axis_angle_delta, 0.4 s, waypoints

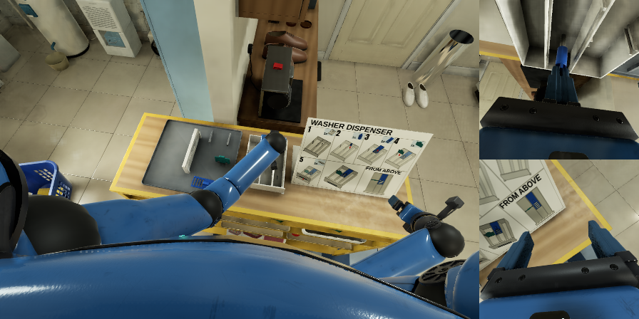R 358 -498 190, 56 -28 -78, -46 -89 -2, 94. L 609 -48 88, 55 -1 -83, 2 100 0, 3. Base. Head 9 63. Camera 92 10 907, 45 7 -89, 15 -99 0

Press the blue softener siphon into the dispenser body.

right position: 0.0 0.0 0.0
left position: 0.0 0.0 -0.7; gripper: 0.0
base: 0.0 0.0 0.0
head: -0.1 0.0
